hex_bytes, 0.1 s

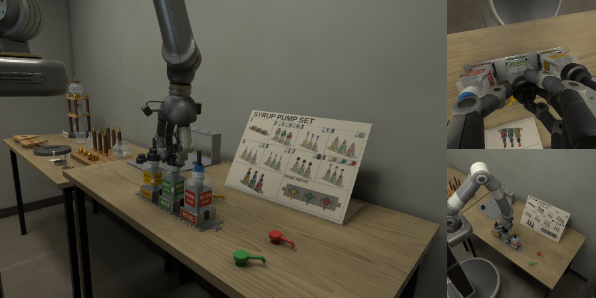R -127 222 821, -8 99 11, -53 -14 83, 38, tips 0 -26 175, 30 12 174, 0 35 179, -30 16 175. Base. Camera 381, 1 23 97, 100 -3 0

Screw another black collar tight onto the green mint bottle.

80F812808800800800D98800800800800800800800800800800800800800800800
